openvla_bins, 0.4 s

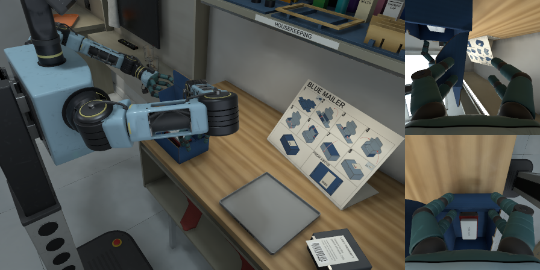R -31 25 1111, -5 79 62, -79 35 -51, 62, tips 18 -39 131, 19 39 131, -19 39 131, -19 -39 131. L -144 -191 1277, 82 54 -17, 48 -50 72, 62, tips 19 40 131, 19 -39 131, -19 -36 131, -19 39 131. Base. Camera 1642, 4 -79 -61

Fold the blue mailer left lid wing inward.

128 128 128 128 128 128 142 128 128 128 128 128 128 128 128 128 128 128 128 158 146 108 117 168 141 146 128 128 128 128 128 128 128 126 128 128 128 128 128 128 128
